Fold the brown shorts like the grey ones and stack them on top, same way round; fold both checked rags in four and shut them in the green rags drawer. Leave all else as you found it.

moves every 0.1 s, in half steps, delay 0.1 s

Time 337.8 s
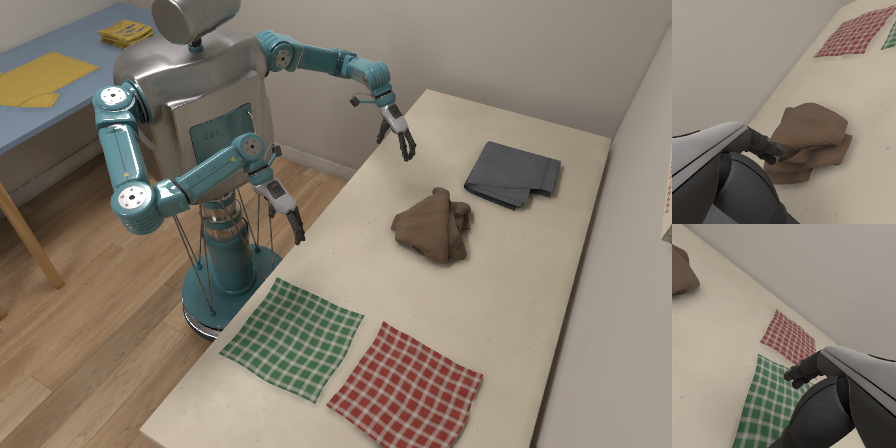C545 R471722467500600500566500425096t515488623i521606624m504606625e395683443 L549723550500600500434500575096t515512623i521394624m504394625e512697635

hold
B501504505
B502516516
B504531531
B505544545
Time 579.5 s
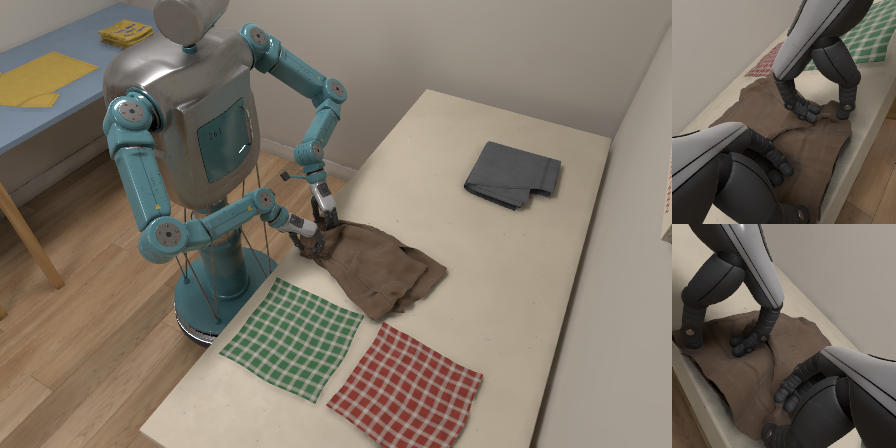C545 R483766488510599503598490482023t515529623i521567625m504567625e403706439 L494766512493600495440500580033t515477624i521429625m504429625e501711606

Rt503522491i499484495m500492498 Lt500495500i500504500m500504500
Ri499487495m500494499 Li500504500m500504500
Rm500496499 Lt500495500i500504500m500504500
Rt503517493i499485495m500496499 Lt500495500i500505500m500504500
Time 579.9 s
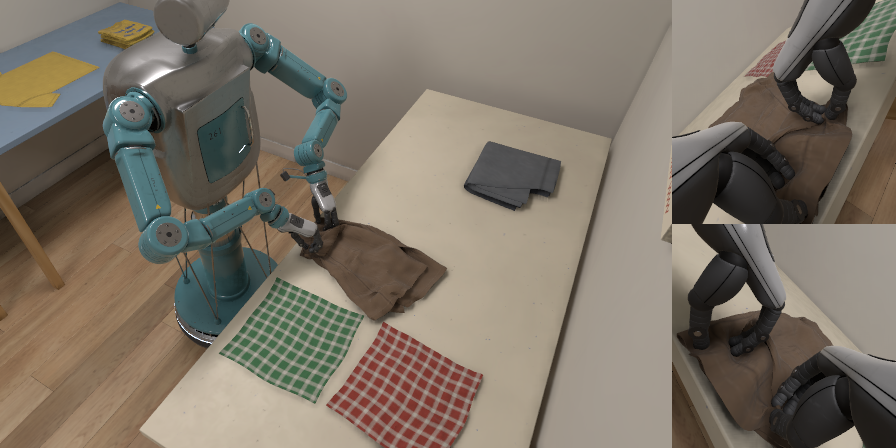C545 R483766488510599503598491483000t515543620i521559623m504558622e404706439 L494766512493600495440500580024t515472625i521434625m504433625e501711606

Rm500496500 Lt500495500i500505500m500504500
Rt503518492i499484494m500496499 Lt500494500i500505500m500504500
Rt503519491i500483493m501496499 Lt500494500i500506500m500504501
Rm501495499 Lt500494499i500506499m500505500
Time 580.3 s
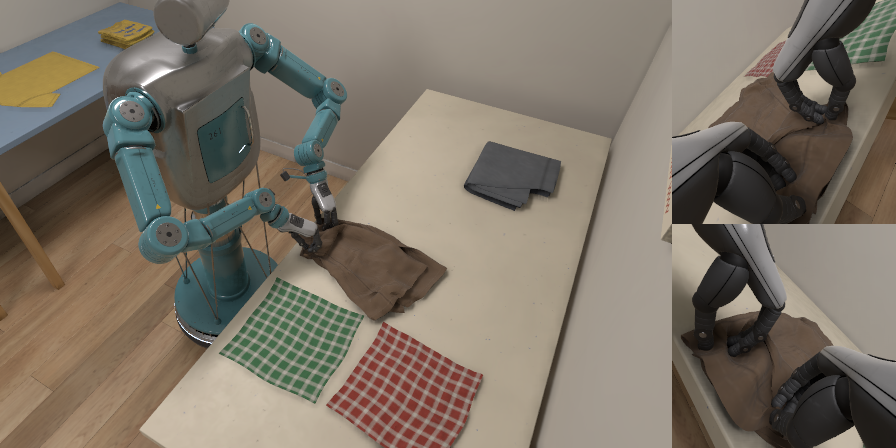C545 R483766489510599503598491483000t515543621i520558624m504555622e404706439 L494766512493600495440500580015t515468625i521438626m504437625e501711606

Lt500493499i500507499m500505500
Rt503520491i498483493 Lt500493499i500507499m500506499
Li500505500m500505500
Ri499482493m500496498 Lt500494500i500506500m500505500
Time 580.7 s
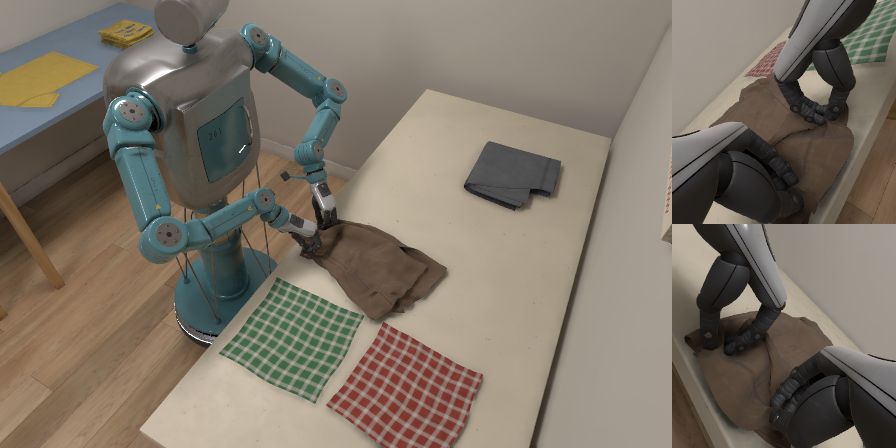C545 R483766489510599503598491483000t515544621i520558624m505554622e404706439 L494766512493600495440500580006t515463625i521444626m504442625e501711606

Rt504520490m500495498 Lt500499500i500506500m500503500
Lt500499499i500508498m500500499
Rt503521490i496482492m500496499 Lt501489497m501504499
Lt502477492i499512495m501508497
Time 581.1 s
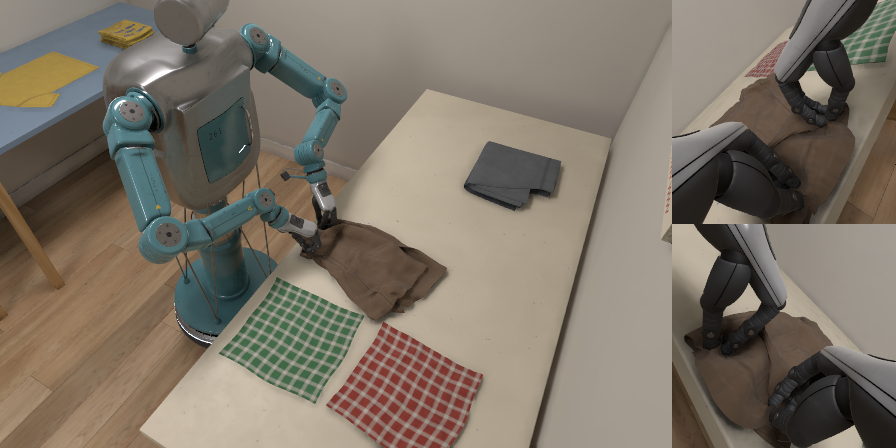C545 R483766488510599503598491483000t516545621i524556624m505551622e403706439 L494766512493600494440501580004t515464626i521448626m504443626e501711606

Lt504465485i498517491m501511495
Ri501480492m500497499 Lt504462483i497520490m500512495
Lm500511495
Rm501497499
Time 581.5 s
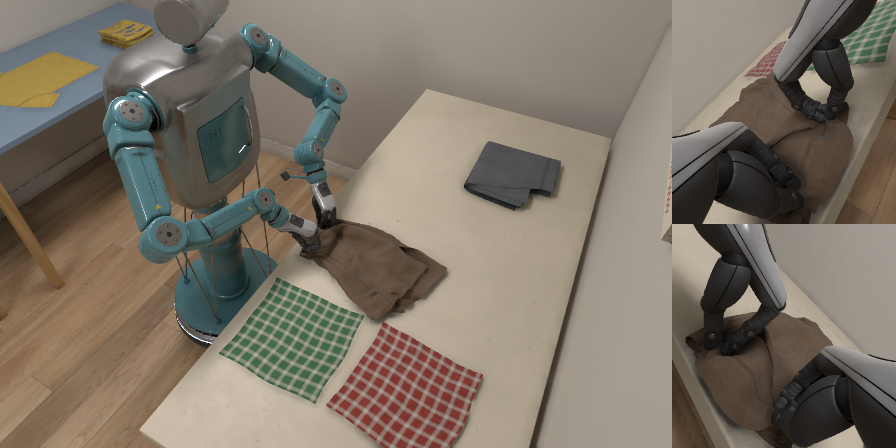C545 R483766489510599503598491483000t513545621i516558625m504550622e404706439 L494766512493600495440500580000t515462625i521448626m503446625e501711606

Rt506522490i504479492m501497499
hold
Ri503479491
Rt505523489i502478491m500496499
Ri501478490
Rt504523488
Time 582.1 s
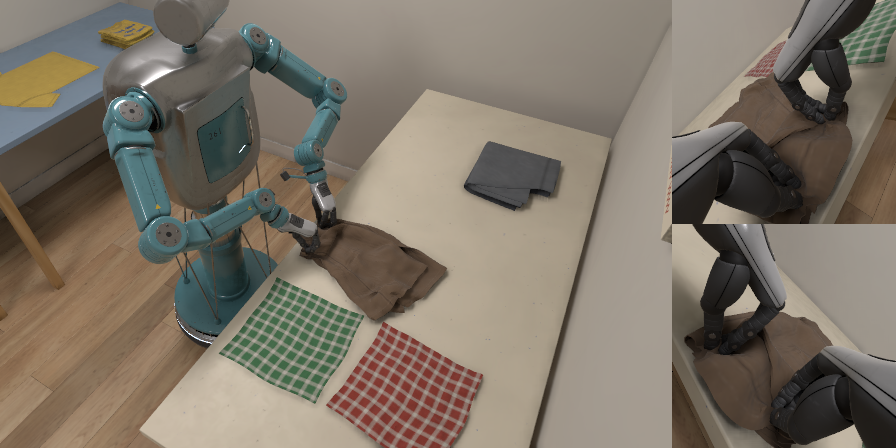C545 R483766488510599503598491483000t514545622i518558626m504548622e404706439 L494766512493600495441500580000t514462625i522448626m503446625e501711606

Rt505524488i502477490
Rm501497498
hold
R501498498e504490495 L501498503i497523489
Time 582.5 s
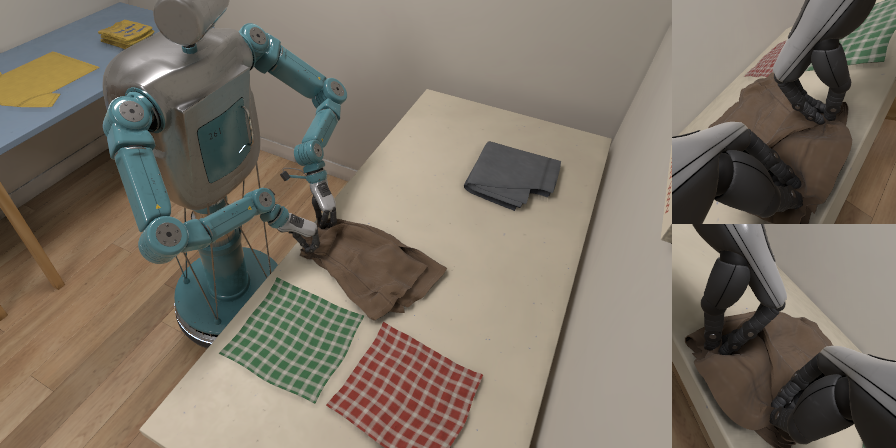C545 R483766489510599503598491483000t514545622i518558626m505547621e404706439 L494766512493600495441500580000t514462625i522448626m503446625e501711606

R502488496501500503500i501477490 L502486501
R502472496 L503472499500500500500
R501462498503498503500 L503462499
R503456499 L504456502500502500500t505464483
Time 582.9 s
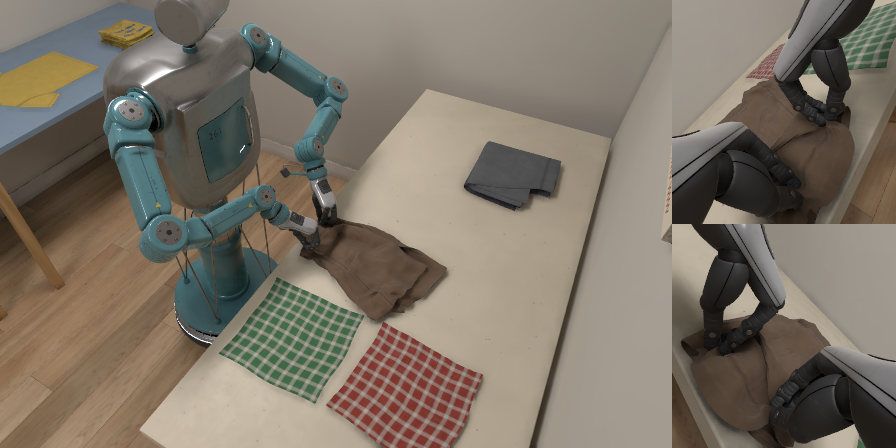C545 R483761488508600504598493483000t516545622i522557626m505546621e405702438 L494761512493600495440500580000t514461625i521448626m503446625e502709606

R503458499503498503500 L504456500
R502464501 L502466501
R500476500 L500476500m502511494
R500486500 L500486500
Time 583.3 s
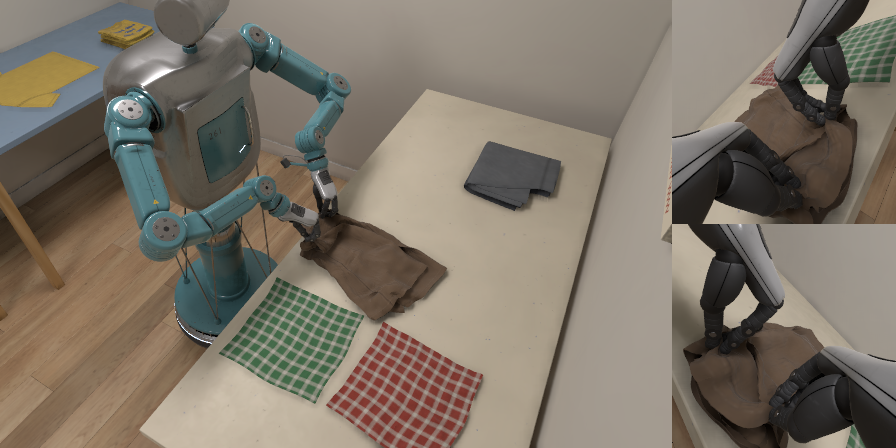C545 R484754488507600506599494484000t516545622i522557626m505546621e406699436 L495754513493600495441500581000t514461625i521448626m503446626e504706606

hold
hold
hold
R500510500 L500508500
R500520500 L498518499
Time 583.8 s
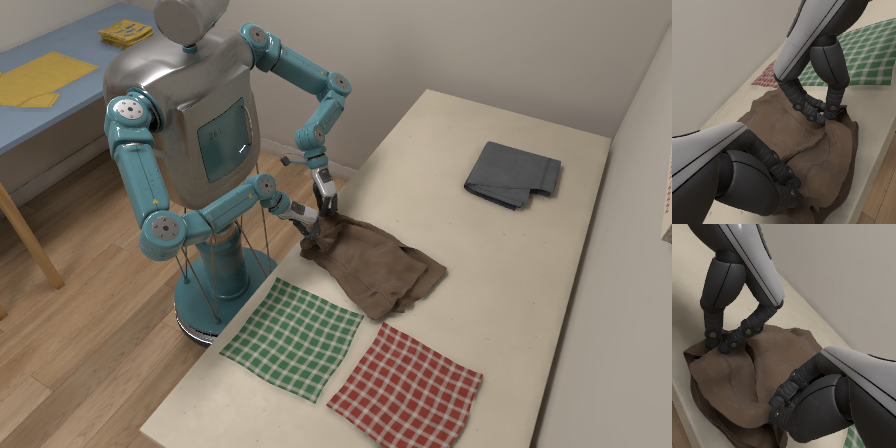C545 R484753488507600506599494484000t516545622i522557626m505546621e406698436 L495753513493600495441500581000t515461625i521448626m505446626e505706606

R497530501499502502500 L497530501
R497534501e501512507 L496536500
R497538501498502499500e501514507 L497538501500498500500e494512499
R497538501 L496538500e492512498
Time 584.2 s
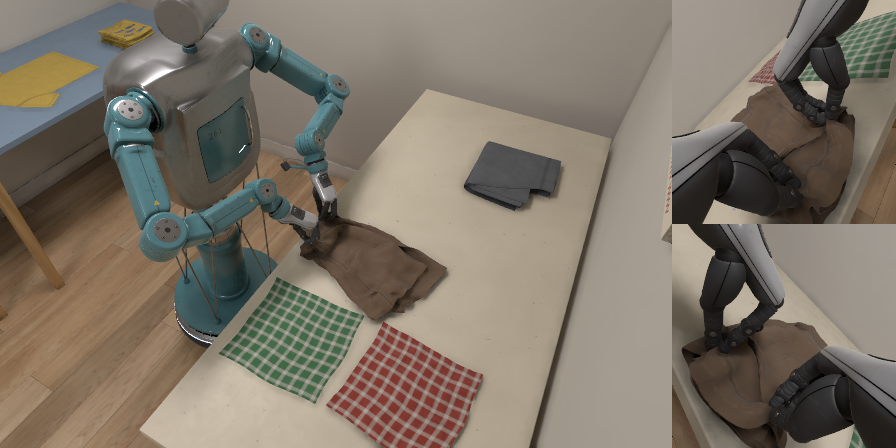C545 R483759488506600505598495483000t516545622i522557626m505546621e406701437 L494759512493600495441500581000t515461625i521448626m505446625e503709606

R499532502 L497532501e491510500
R500524500m500499500 L497524501
R498514499499500502500
R498506499
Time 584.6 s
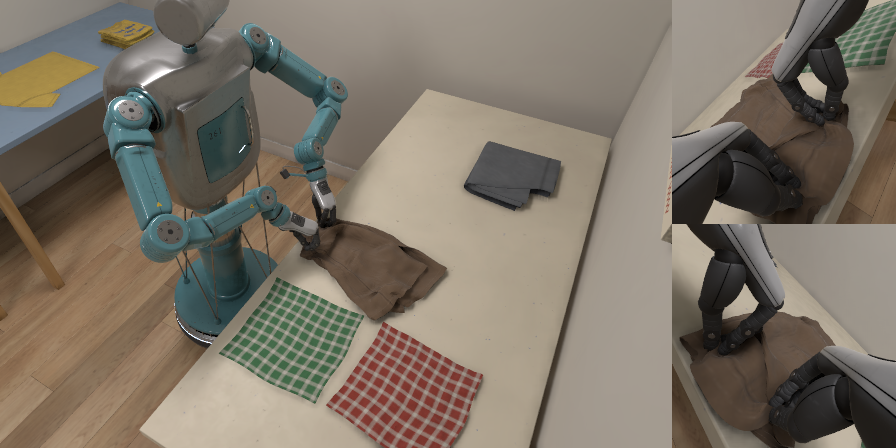C545 R483765488507600504598494483000t516545622i522557626m505546621e405703439 L494765513493600495440500580000t515461625i521448626m505446625e501711606

L500502500
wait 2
Lt504465483i497523489
Rt501513494i498485494m500505502 Lt503476489i498514493m500505496
Rt500493501i499500498m499516504 Lt501498497i499496499m499493499
Rt499479503i499511500m499520504 Lt501513499i500485500m499488500
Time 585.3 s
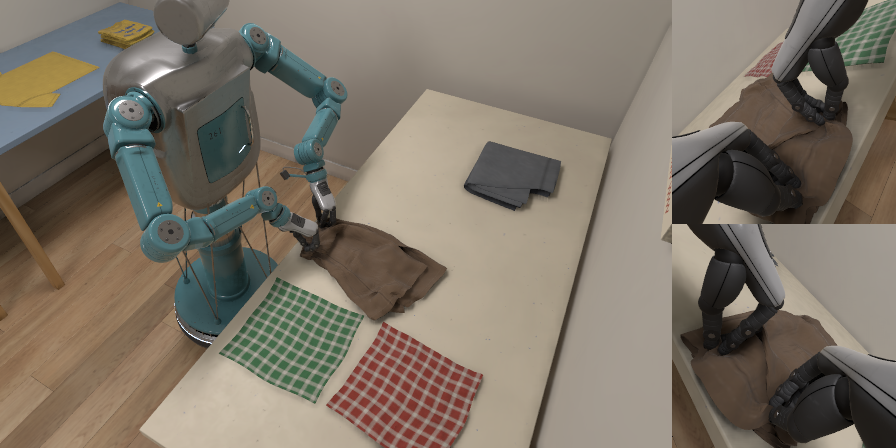C545 R483765488506600504598494483000t516545622i522558626m505547621e405703439 L494765513493600495441500580000t514461625i521447626m505445625e501711606

Rt499476502i499513499m500518503 Lt501517499i501483499m500485500
Rt500478501i500513500m500519503 Lt501518500i501483499
Rt500491500i500509500m500515502 Lt500509500i500492499m500495500
Rt500499500i500506500m500512501 Lt500502500i500498500
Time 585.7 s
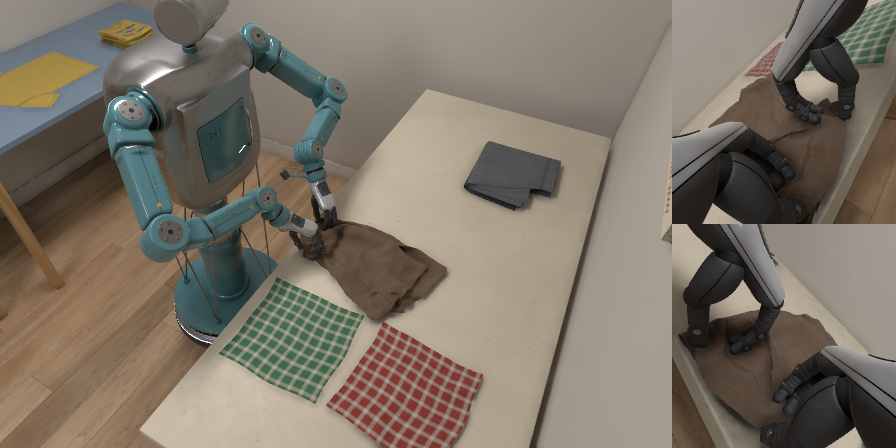C545 R483766488506600504598495483033t515522624i521571625m504568625e405703439 L494766513493600495441500580032t515477624i521430625m504430625e501711606

Rt500503500m500508501
Ri499500500 Lt500497500i500498500m500499500
Ri499498500 Lt500494500i500501500m500501500
Ri499497500m500502501 Lt501490499i500503500m500502500
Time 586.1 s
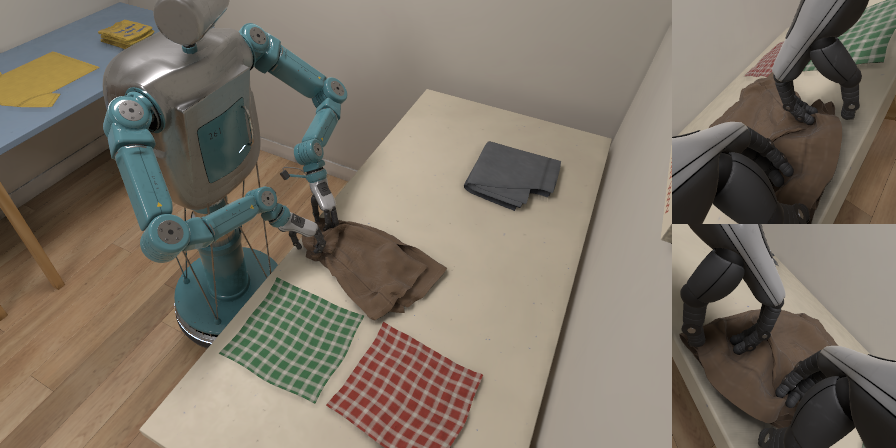C545 R483766488506600504598495483037t515523624i521575625m504574625e405704439 L494766513493600495440500580031t515475624i521428625m504430625e501711606

Ri500496500 Lt501491498i500504499
Ri500495500m500501501 Lt500494499i500504500m500502500
Ri500495500m500501501 Lt500499500i500501500
Ri499495500m500500502 Lt499502501
Lm500501500
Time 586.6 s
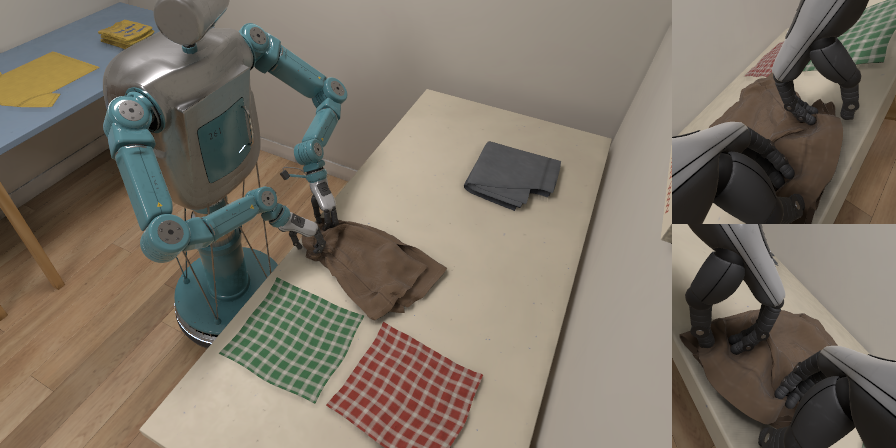C545 R483766488506600504598495483034t515523624i521572626m504573625e405703439 L494766513493600495440500580020t516468623i521433625m504433625e501711606

Ri500496499m501500501 Li500499500
Lt500502500
Rm501500500
hold
Rt500499500i499500500 Lt500501501
R500494500t500494500i499507501m500507500 L500492500t500503501i500498501m500498501
R500480500500500504500t500490500i499513500m500512499 L502478501t500508501i500494501m500493501
R503466495502502510500i500514500m500513499 L504468502502498501500t500513500i500490500m500488500
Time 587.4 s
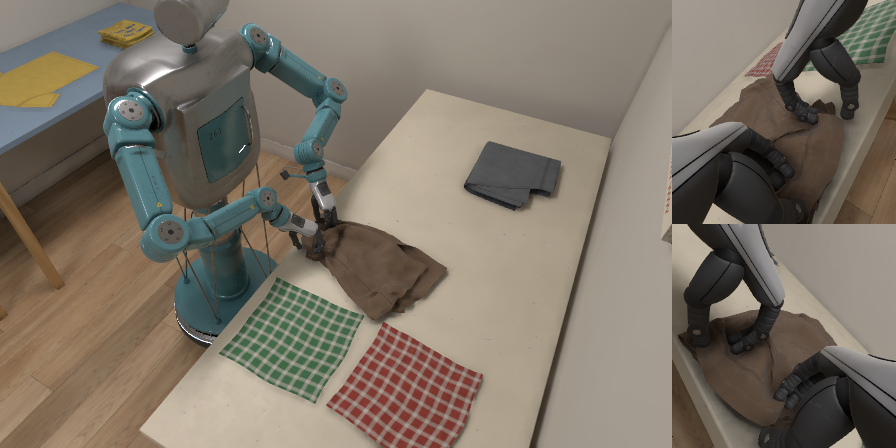C545 R483765488506600504598495483038t515520624i521572625m504574626e406703438 L494764513493600495441500580026t515472624i521430625m504432625e502710606

R505458489502502514500i500511500m500510499 L505462503505496503500t500513500i500490500m500488500
R508460484504504520500i500507500 L511464501513494506500
R509466480505506522500m500501500 L515470500518492508500t500505500m500497500
R509474480504506520500i500501500m500498500 L513480500519492511500
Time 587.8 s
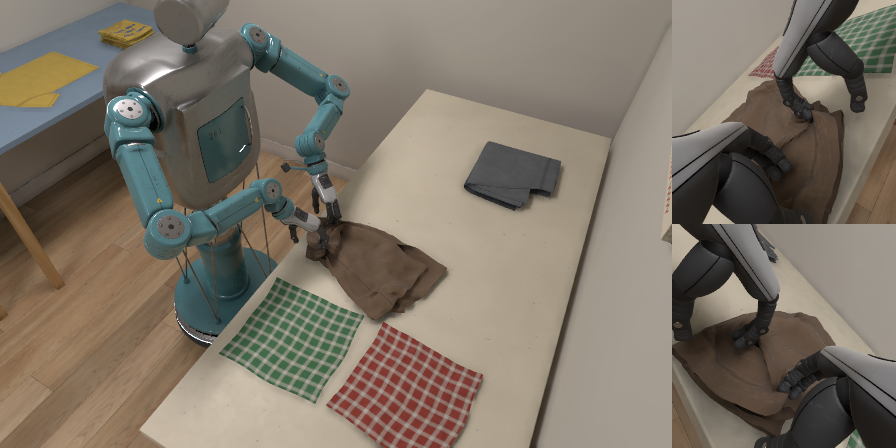C545 R483757486494600506598507480057t515514624i521585625m504587625e410696437 L495757513490600501438493578051t515485624i521420626m504420625e505706603

R508480484503504517500i499499500m500497500 L509486500515494509500
R504488491502504510500i499498500m500496500 L506492501509498504500
Ri500498500m501496500
Ri500498500m501496500
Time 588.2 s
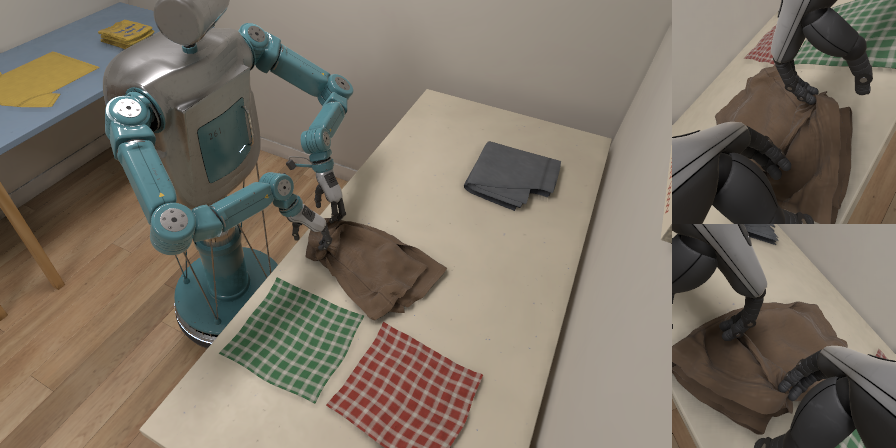C545 R484753483485598509596517477056t515513624i521583625m504584625e412693437 L497754514485598509436483575052t515487624i521420626m504420625e506704599

R500500500500500500500i500498500m501496500
Ri500498500
Ri500498500m500497500
hold
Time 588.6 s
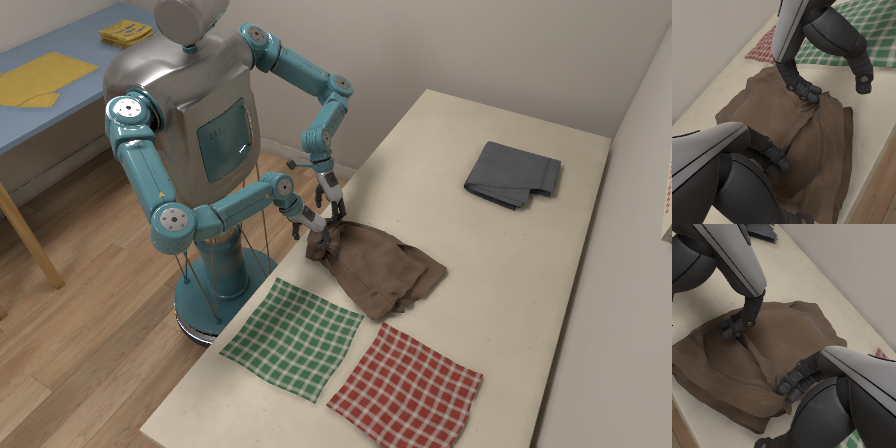C545 R484753483485598509596517477052t515513624i521580625m504580625e412693437 L497754514485598509436483575052t515487624i521420626m504420625e506704599

R499506502499498502500 L498504499502498501500
R496512505 L497510497
R492520507500496504500 L499520493504498502500
R490528511500496504500m500501500 L500526491505496503500
R493534510498496504500 L498532490504496500500
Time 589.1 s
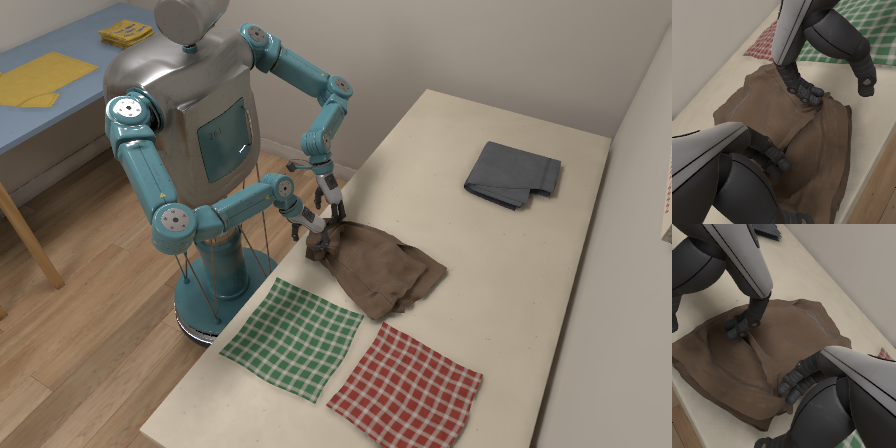C545 R484755484483598508596519479051t515513624i521580625m504579625e413694437 L497756513484598511435481574052t515487624i521420626m504420625e505705598

R495534506499496502500e504510506 L499534493503498499500e495508487
R497532503499498502500m500501500e502506505 L500530496
R500524500 L501524498
R500516500 L500516500
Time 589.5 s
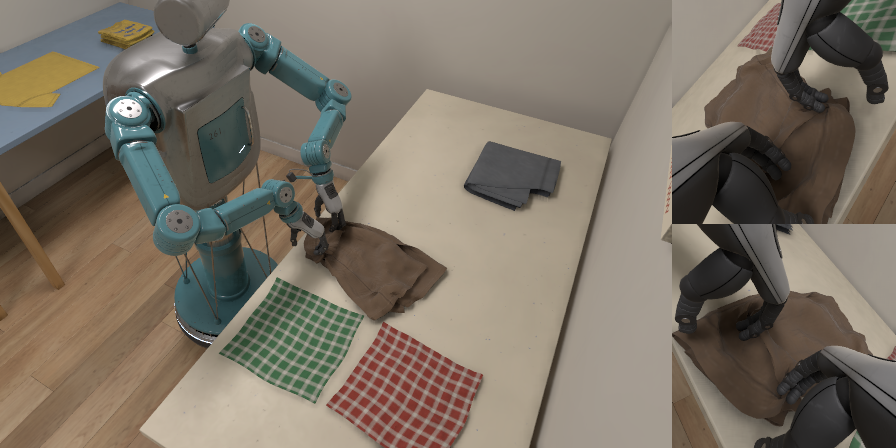C545 R482763485480598507596521481051t515513624i521580625m504579625e413697439 L497763511484598513434480572052t515487624i521420626m504420625e504707595

Rm500502500 L499510502
hold
R500504500 Lm500499500
Ri499501500
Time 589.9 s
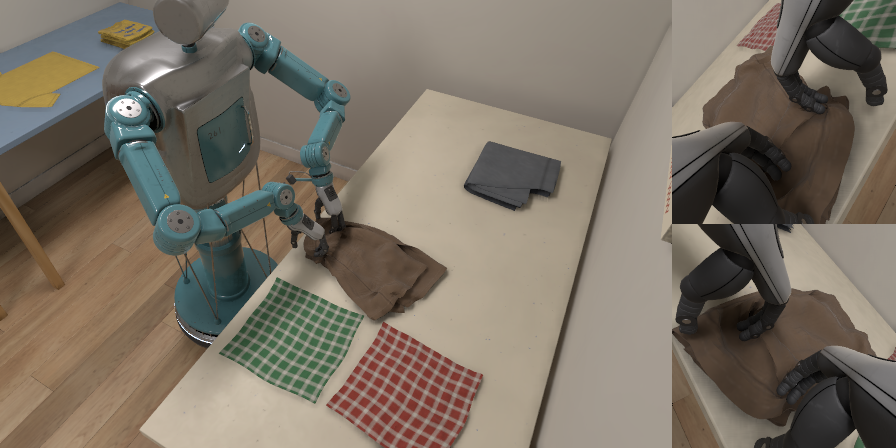C545 R482764485481598507596520481051t515513624i521579625m504579625e413697439 L497764511484598512434481572052t515487624i521421625m504420625e503708595

R497504501i499502500m500503501
R494504504 L496506505i500498500
R486504507 L492506507m500498501
R481504509 L489506510
R477504511 L486504511
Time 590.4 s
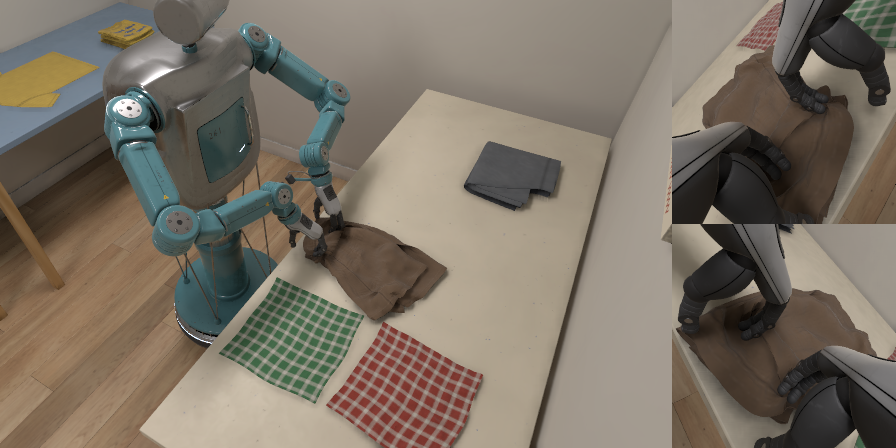C545 R480764486481598507596520481053t515513624i521582625m503582626e412698439 L495765512484598512434480572053t515487624i521419625m504419625e503708596

R475506511i500499501 L484504510
R474506512m501500500 L484504510
R474504512 L484504510m501501500
R474504512i500497500m501500500 L486502511i500501500
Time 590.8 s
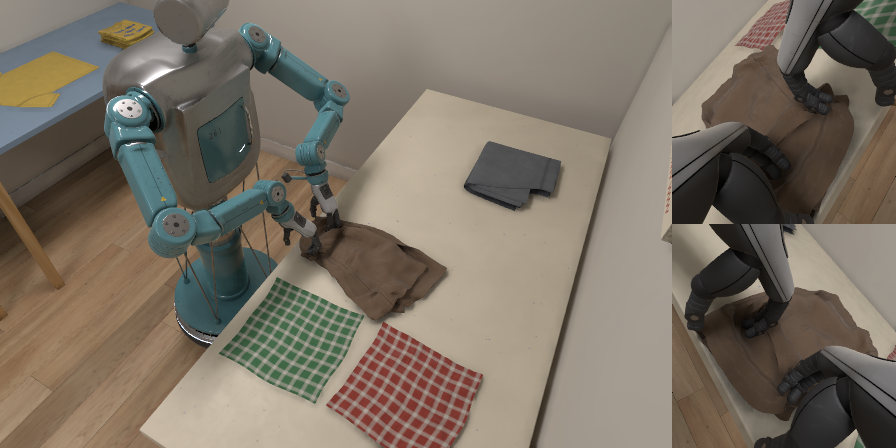C545 R476764489481598507596520481054t515513624i521583626m504581625e410699438 L493765514484598512434480572054t515487624i521418625m504418626e503709597

R474504512m501500500 L484502510
R474504512i500497499 L484504510m500502500
R474504512i500497499 L486502511i500502500
R477504511i500497499 L486502511
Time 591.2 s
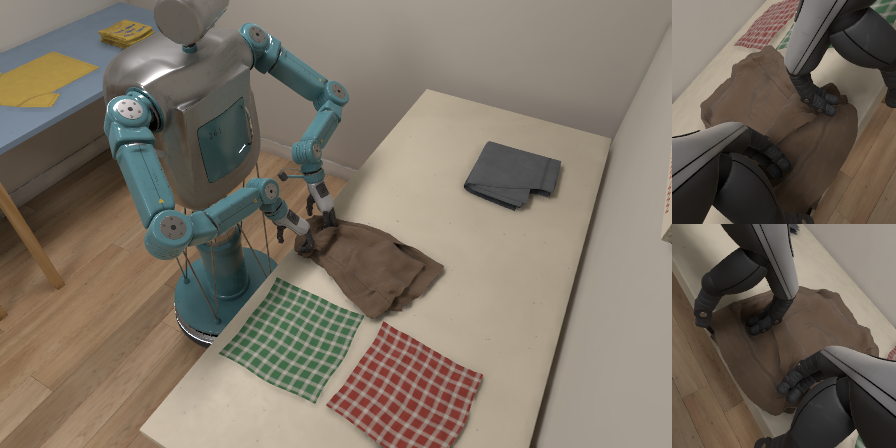C545 R471764491481598507596520481053t515513624i521581625m505581625e408700438 L490765516484598512434480572053t515487624i521419625m505419625e502710599

R477502511m500500501 L486502511
R480502510i500498500 L487502509
R483502508 L488502508
R489502504m500499500 L493502506
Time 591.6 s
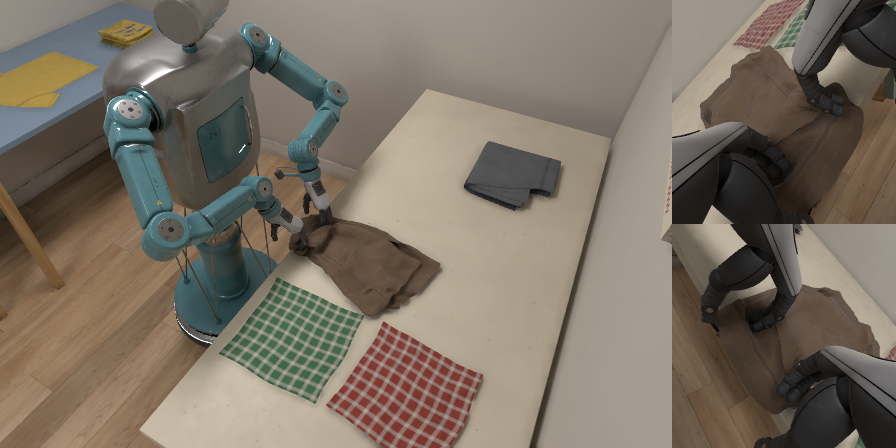C545 R467764493481598507596520481052t515513624i521579625m504581626e406701438 L487765518484598512434480572053t515487624i521420625m504419625e502710600

Lm499502500
Ri500501500
hold
hold
R500498500i500501500e506494496 L500500500m500500499
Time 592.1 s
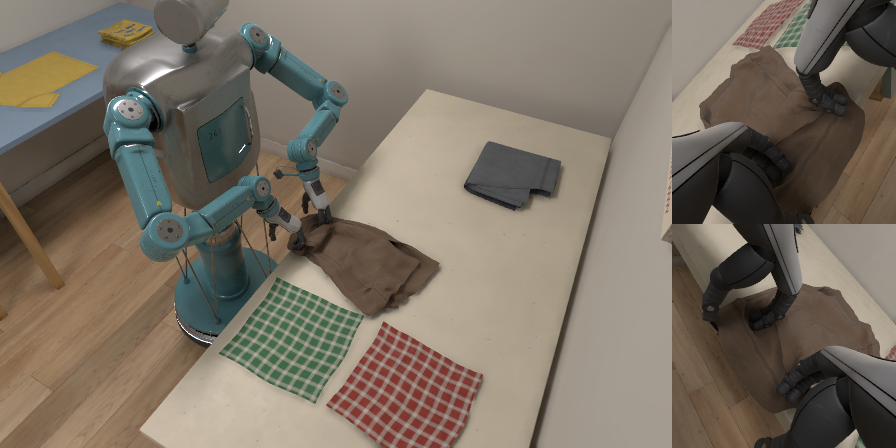C545 R466765493481598507596520481052t515513624i521579625m504581626e406701438 L487765518484598512434480572052t515487624i521420625m504420625e502710600

R500486500t500495500i500507500m500505499 L499488502t500505500i500496500m500494500
R499476502i499508500m500506499 L497474501i500495500m501493500
R494472504498500490500i500505500m500506499 L491470505494500495500i500495500
R486476507496498480500m500502500 L484476510486502487500m500498500
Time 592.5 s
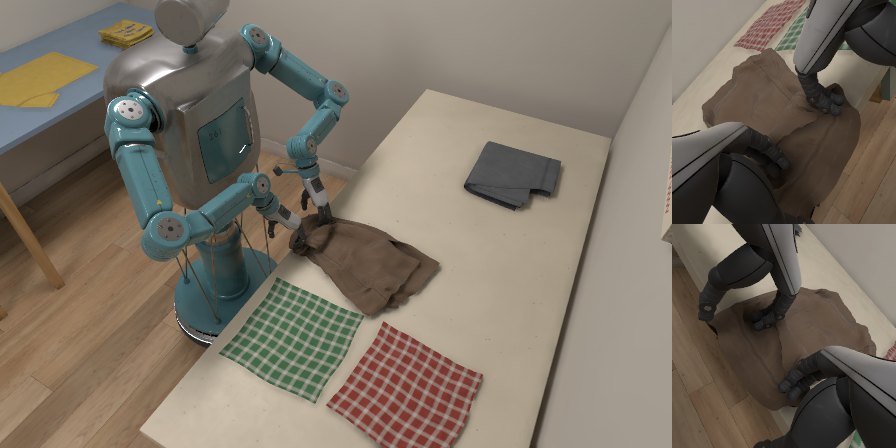C545 R466760494483598506596518481062t515509624i521586625m504586625e406700437 L486761518485598511434482573062t515491624i521415625m504414625e502710600

R480486510493498472500 L479486517481502480500e495504531
R478494510492498470500 L476492518478504477500
R475498511493498468500m500499500 L475496517476504476500
R475500511491498467500 L472500518475504477500
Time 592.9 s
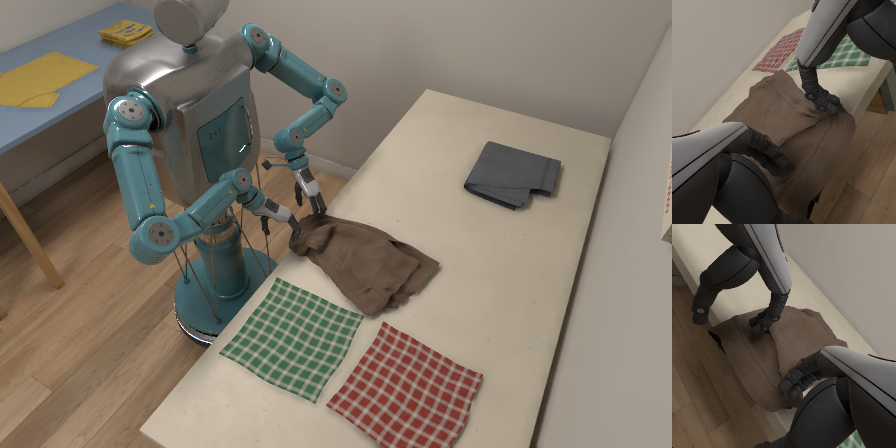C545 R463758495501600502598499482063t515508624i521586625m504586625e400702436 L483758521499600498434501575063t515492624i521414625m504414625e501711605

R477500511491498467500 L474500519475504477500
R477502511491498467500e462524507 L476500518476504476500
R479504508492498465500e461522508 L479504517476504476500
R481506507494498466500e458522509 L480506515473504477500
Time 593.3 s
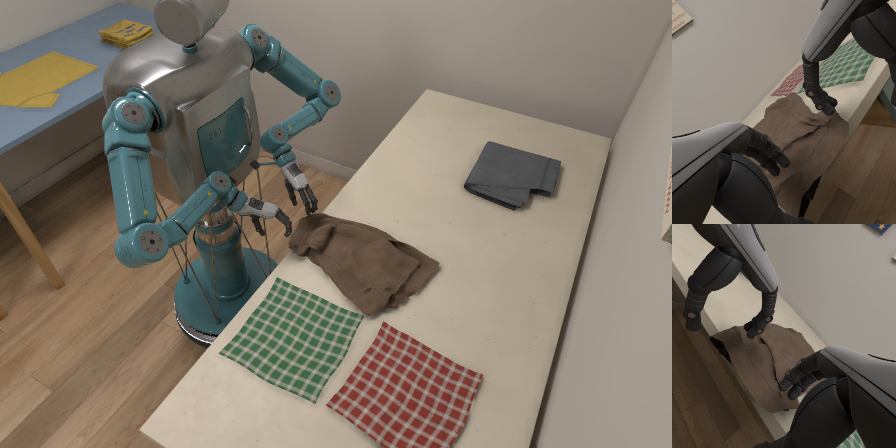C545 R458758497526597496595474484063t515508624i521586625m504586625e391707437 L478758524516597480439526575063t515492624i521414625m504414625e496716613

R485510504494498466500e459520512 L485510513472502478500
R486512502494498466500e464518512 L487512509472502478500
R487516500494498466500e467518514 L490516507472502478500
R487516500494498464500e473518516 L492516507472502478500
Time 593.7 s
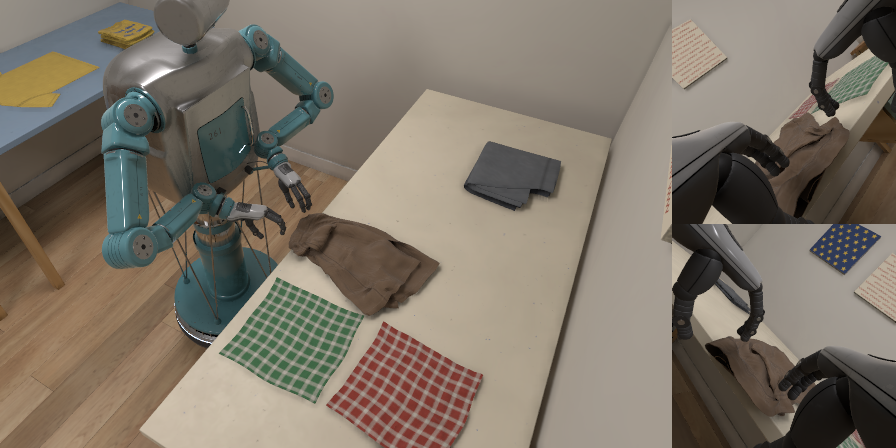C545 R456761498551586492585448487063t515508624i521586625m504586625e381713440 L475760526532585459447552567063t515492624i521414625m504414625e489720622

R489516499494498464500 L492516507472502478500
R488518501495498467500 L492518507474502479500
R491518500495498467500 L493518506474502479500e482516496
R489518499494498464500 L493518506472502478500
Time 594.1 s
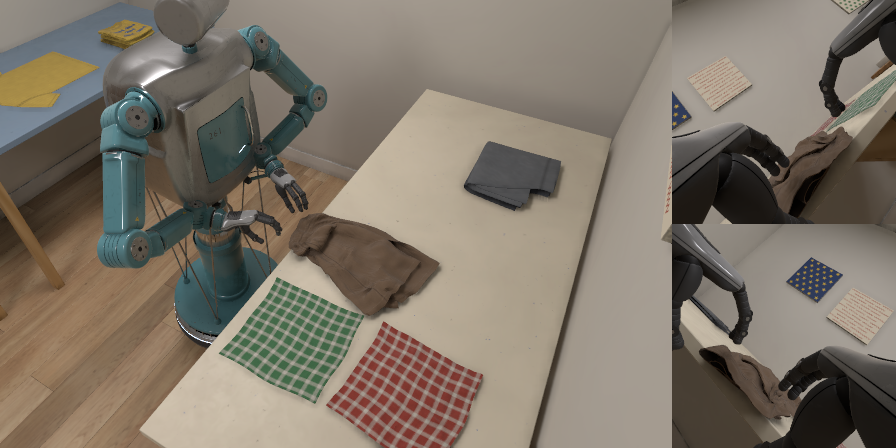C545 R454764498571570490569428490063t515508624i521586625m504586625e378717444 L474764527544570443458572555063t515492624i521414625m504414625e484723623

R489518499494500464500 L493518506472502478500
R491516500495500467500 L493516506473502481500
R493514501497498474500 L494514504479500484500
R496510500498498481500 L497510503484500488500
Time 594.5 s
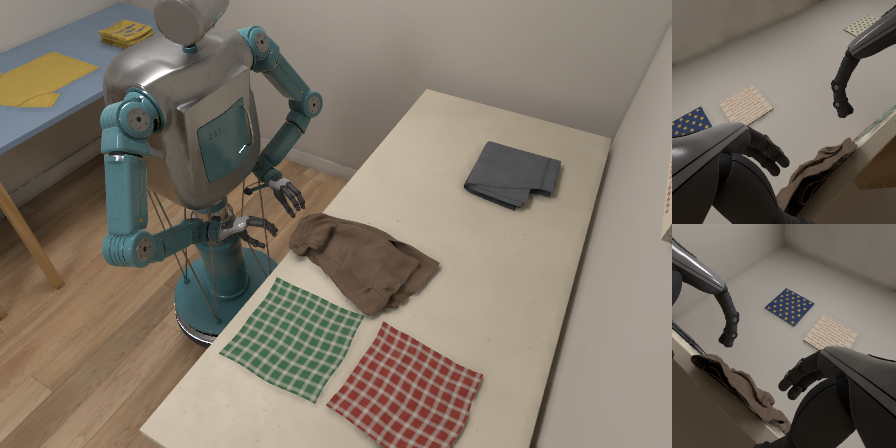C545 R452766498586551489550414494063t515508624i521586625m504586625e378722449 L473766528552551431469586541063t515492624i521414625m504414625e479727621

R496506500498500490500
L500502500
L500500500500500500500
hold
L501500498
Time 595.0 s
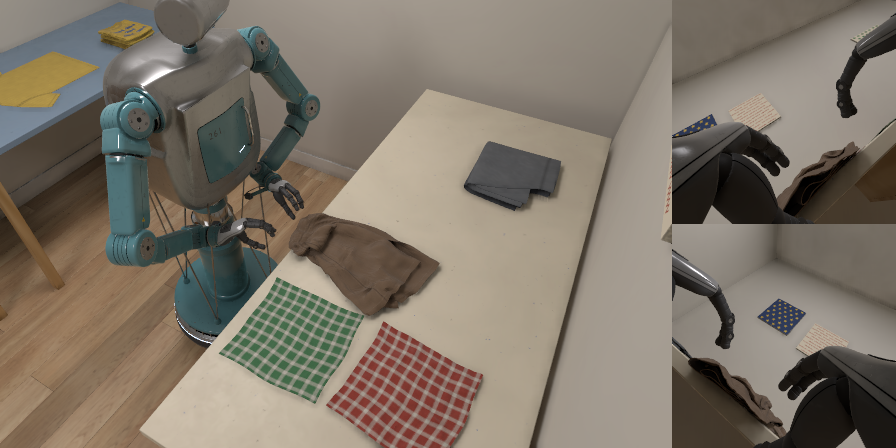C545 R452767498588547489546412494063t515508624i521586625m504586625e378723450 L472767528553547429472588538063t515492624i521414625m504414625e478728620

R501500498 L506502492500498500500
R499500497 L512504484
R498500495 L518506475498496499500
R496500494 L523510469497494497500
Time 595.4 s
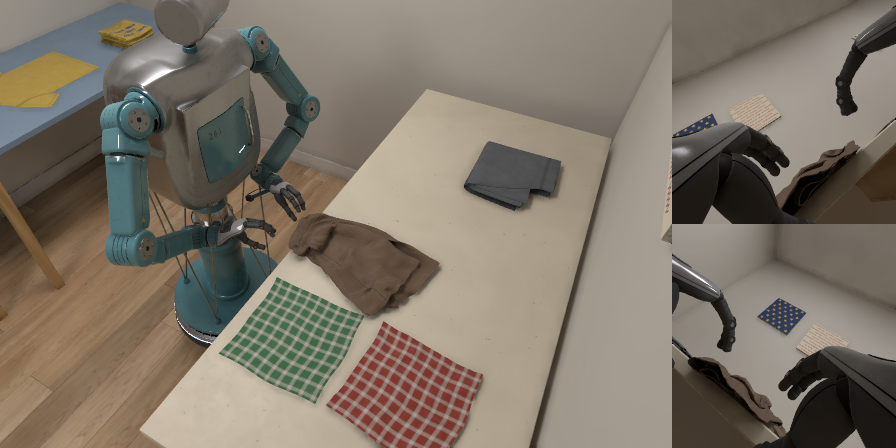C545 R452767497588547489546412494063t515508624i521586625m504586625e377723450 L475768525554546430471589537063t515492624i521414625m504414625e478729617

R496500494 L525510465497494497500
R496500494 L524508467498494499500
R496500494 L521506474498494499500
L516504481
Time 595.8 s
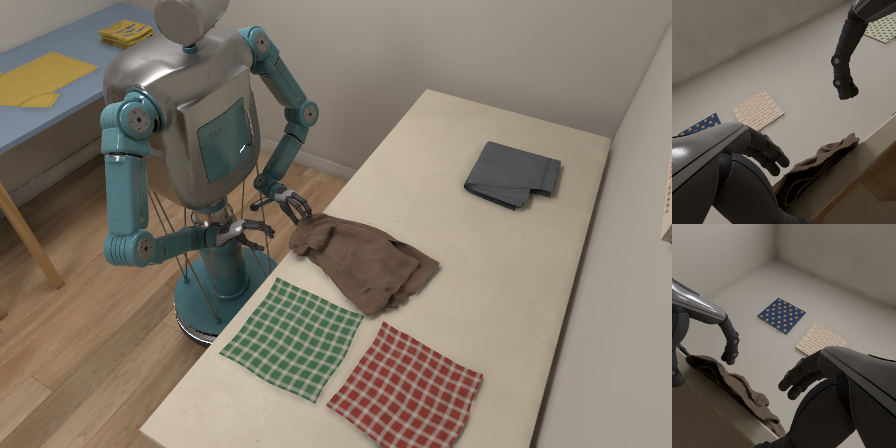C545 R451767496588547489547412494063t515508624i521586625m504586625e377722449 L480769518558544431471590533063t515492624i521414625m504414625e477731611

R499500497 L508504488
hold
L500500500
hold
Lt500497500i500503500m500503500
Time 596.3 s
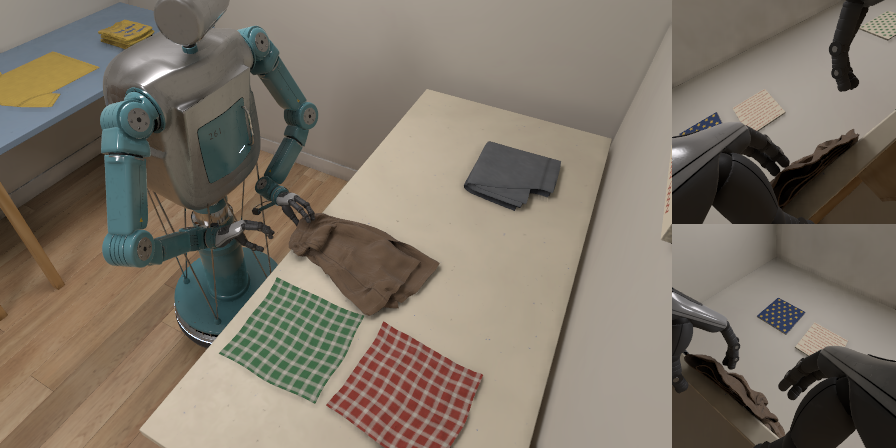C545 R451767496588547489546412494063t515508624i521586625m504586625e377722449 L481770516558544432471590533063t515492624i521414625m504414625e477731610

L503500503t500495500i500505500m500505500e506498496
L505500504i500505500
L503500503t500495500i500505500m500505500
Lt500496500i500505500m500505500
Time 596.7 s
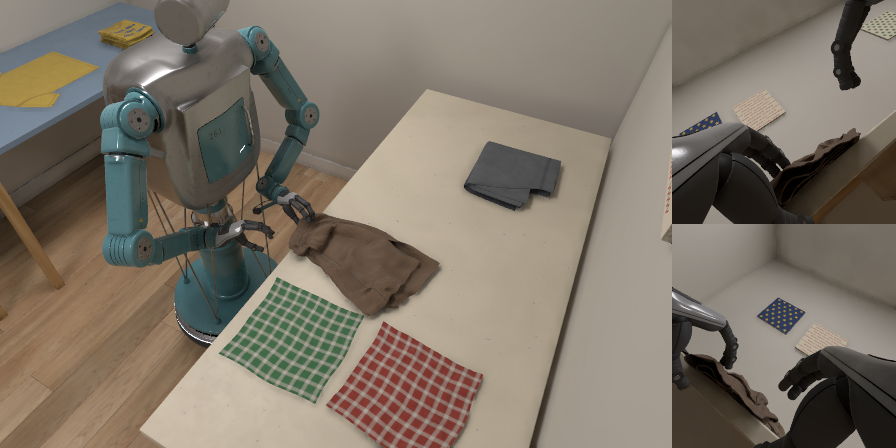C545 R451767496588547489547412494063t515508624i521586625m504586625e377722449 L482770517558544432471590533053t515487624i521420625m504419625e478730610

Lt500496500i500505500m500505500
Lt500496500i500505500m500505500
Lt500496500i500505500m500505500
Lt500496500i500505500m500505500
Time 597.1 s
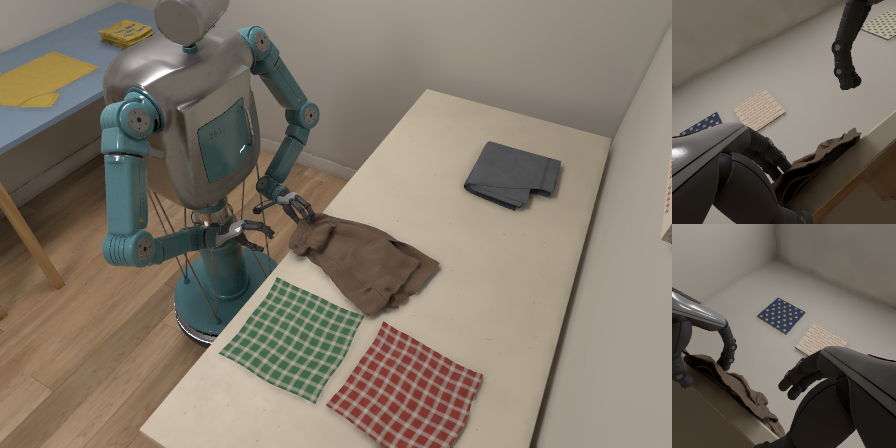C545 R451767496588547489546412494063t515508624i521586625m504586625e377722449 L482770517558544432471590533042t515482624i521426625m504425625e478730610

Lt500496500i500505500m500505500
Lt500496500i500505500m500505500
Lt500496500i500505500m500505500
Lt500495500i500505500m500505500
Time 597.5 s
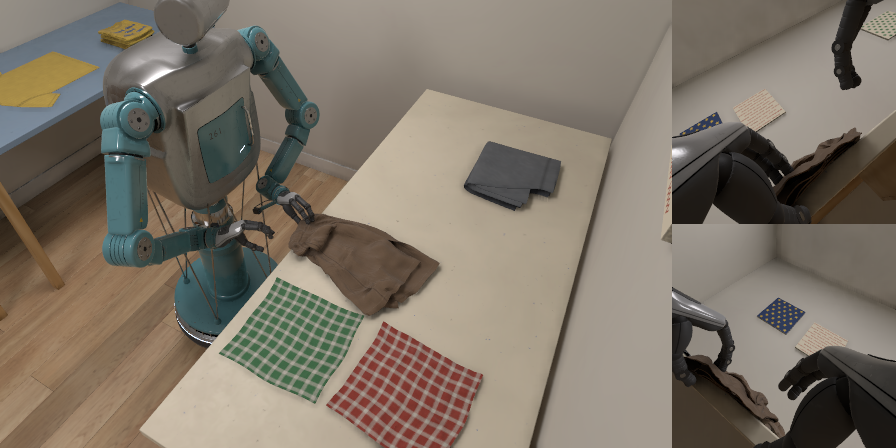C545 R451767496588547489547412494063t515508624i521586625m504586625e377722449 L482770517558544432471590533033t515479625i521431625m504430625e478730610

Lt500495500i500505500m500505500
Lt500495500i500505500m500505500
Lt500495500i500505500m500506500
Lt500495500i500506500m500506500
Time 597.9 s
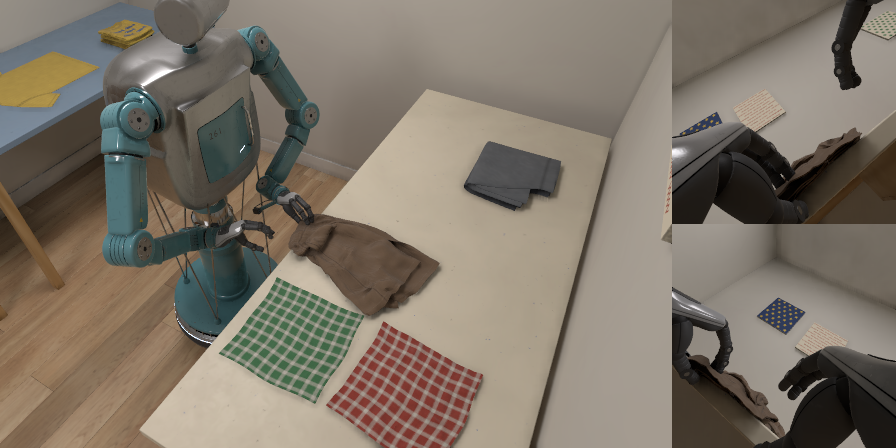C545 R451767496588547489546412494063t515508624i521586625m504586625e377722449 L482770517558544432471590533022t515473625i521437626m504436626e478730610

Lt500495500i500506500m500506500
Lt500495500i500506500m500506500
Lt500495500i500507500m500507500
Lt500494500i500507500m500507499
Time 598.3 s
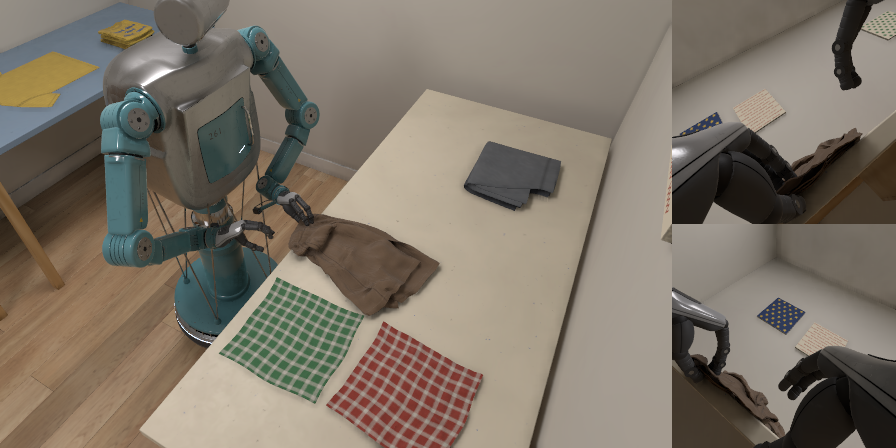C545 R451767496588547489546412494063t515508624i521586625m504586625e377722449 L482770517558544432472590533011t516468625i521442626m504441627e478730610

Lt499494500i500508499m500508499
Lt499493499i500509497m501504498
L502504501t499492499i500506498
Lt500485495i499513495m501509495
Lt502474490i497520492m501513494
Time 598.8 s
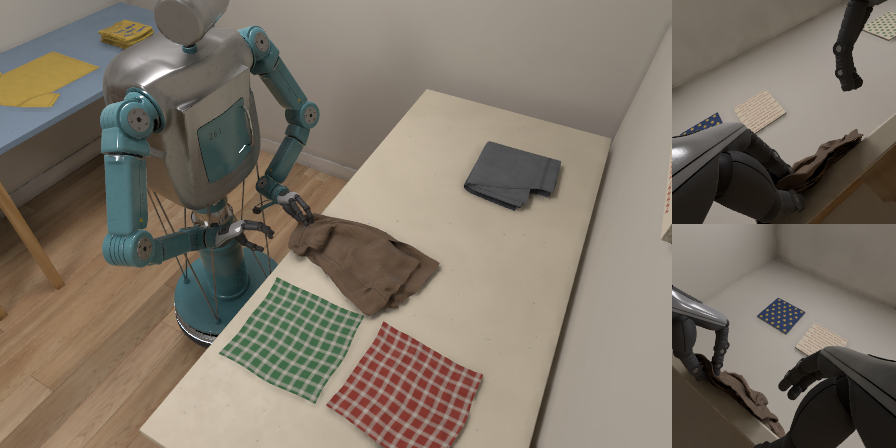C545 R451767496588547489546412494063t515508624i521586625m504586625e377722449 L481769517558543431472590533006t516465626i522446627m504443627e478730610

Lt503467484i496526488m501516493
hold
hold
hold
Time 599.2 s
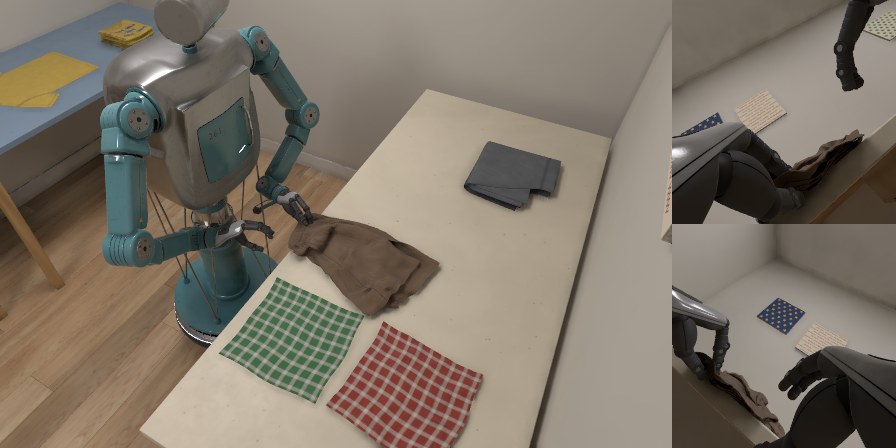C545 R451767496588547489546412494063t515508624i521586625m504586625e377722449 L482769517558543431472590533003t516463625i522447627m506445627e478730610

R500500504 L500506509
R500500509 L498506519504502502500
R502500514 L496504531504504502500m499515492
R504500520 L499502541504506502500i496525488
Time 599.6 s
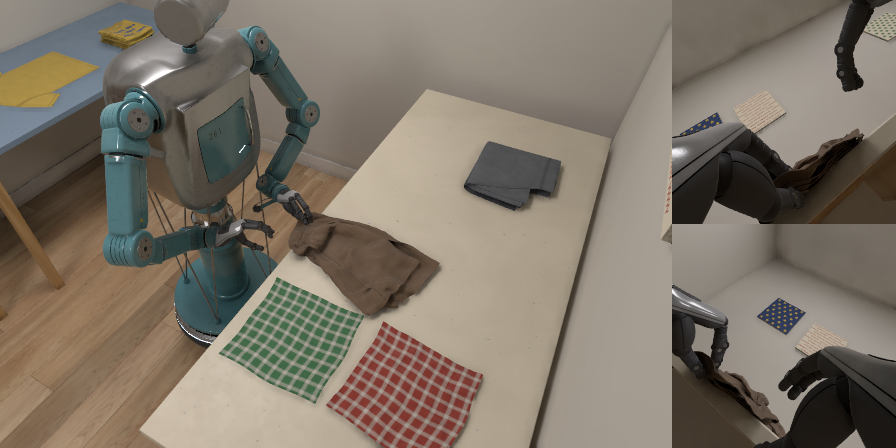C545 R451767497588547489546412494063t515508624i521586625m504586625e377723450 L481769520557544431472590534003t516463625i522447626m506445627e479729613

R506500525 L502502543503506503500
R509500528499498502500e516510512 L507500543501508503500
R514500531 L509498542502508501500t503467484
R516498532501498503500 L514498542502508501500
